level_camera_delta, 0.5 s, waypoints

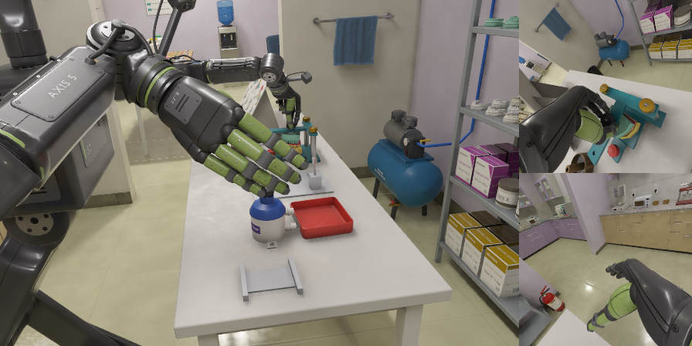R 7 168 444, 70 66 27, 36 0 -93, 96, tips 15 -12 123, 21 106 124, 4 106 125, -13 107 122, -28 104 102. L 84 377 1232, -1 100 1, -47 0 -88, 25, tips 22 -27 124, 19 -68 125, -1 -66 125, -9 -39 66, -21 -39 59. Base. Camera 497, -2 41 91, 100 6 0

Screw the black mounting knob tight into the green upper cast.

R500500500500500500500t500500500i500500500r500500500 L500500500500500500484t492495499i503507499m506503499r500500500l500500500 B500500500
